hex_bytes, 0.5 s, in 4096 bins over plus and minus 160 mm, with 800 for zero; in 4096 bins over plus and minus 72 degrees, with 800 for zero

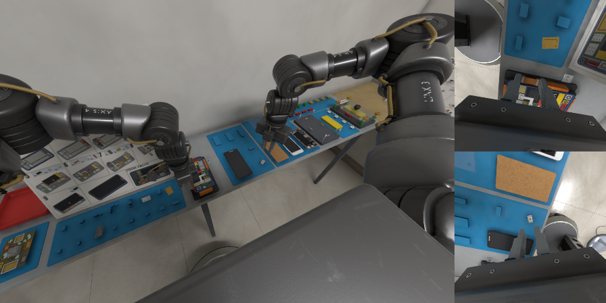R 162 460 405, 0 100 0, 80 0 -60, 19. L -153 515 279, 0 100 0, -43 0 90, 37. Base. Camera 564, 0 77 64, 100 0 0

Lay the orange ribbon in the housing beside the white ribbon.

800800800800800800D3C4DE78C80A800800800AEE800800800
